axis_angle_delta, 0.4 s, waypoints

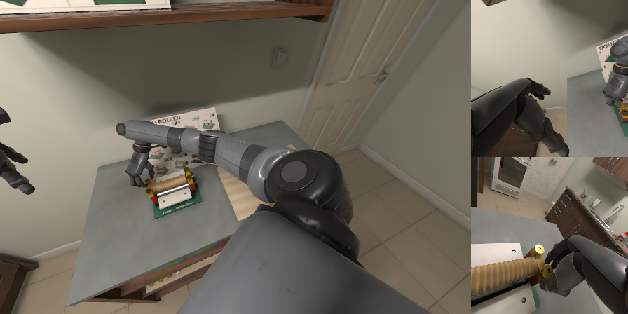R 648 -148 134, 0 0 -100, -23 97 0, 29, tips 16 24 124, 26 70 124, 6 70 125, -13 40 67. L 604 58 431, 0 0 -100, -100 0 0, 96, tips 17 13 122, 29 -106 123, 6 -107 125, -18 -107 121. Base. Head -53 47. Camera 98 -64 711, 41 -54 -73, -80 -61 0

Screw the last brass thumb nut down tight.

right position: 0.0 0.0 0.0; rotation: -0.01 0.02 -1.00 4.1; gripper: 1.7; thumb: 0.0 0.6 0.0; index: -0.1 -0.8 0.0; middle: 0.0 -0.9 0.0; ring: 0.0 0.0 0.0
left position: 0.0 0.0 0.0
base: 0.0 0.0 0.0
